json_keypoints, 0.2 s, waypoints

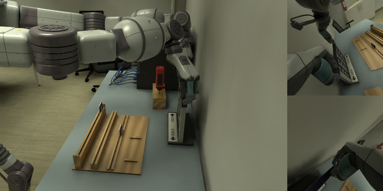R 906 67 1012, 1 0 -100, 45 -89 0, 19, tips 22 38 153, 31 75 154, 6 79 155. L 901 287 1009, 1 0 -100, -21 98 0, 19, tips 23 -38 153, 30 -78 154, 5 -77 154. Base. Camera 808 -721 1433, -7 88 -47, 100 8 0
{"right": {"points": [904.7, 67.3, 1132.0, 896.8, 84.5, 1011.9, 914.3, 50.1, 1012.1], "thumb": [21.8, 38.0, 153.3], "index": [30.5, 75.4, 154.5], "middle": [5.9, 78.5, 155.3]}, "left": {"points": [900.0, 286.1, 1129.4, 896.7, 305.4, 1009.4, 904.7, 267.6, 1009.3], "thumb": [22.7, -38.3, 152.9], "index": [30.4, -77.5, 153.9], "middle": [5.4, -77.0, 154.2]}, "base": [0.0, 0.0, 0.000]}

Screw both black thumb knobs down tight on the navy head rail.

{"right": {"points": [904.4, 68.0, 1131.3, 895.6, 85.4, 1011.2, 913.9, 49.5, 1011.4], "thumb": [21.9, 36.8, 153.1], "index": [30.5, 76.4, 154.5], "middle": [5.9, 79.5, 154.3]}, "left": {"points": [901.1, 285.1, 1128.3, 897.0, 305.7, 1008.4, 905.2, 266.3, 1008.2], "thumb": [22.7, -37.3, 152.9], "index": [30.2, -78.0, 153.6], "middle": [5.4, -79.0, 154.2]}, "base": [0.1, 0.0, 0.000]}
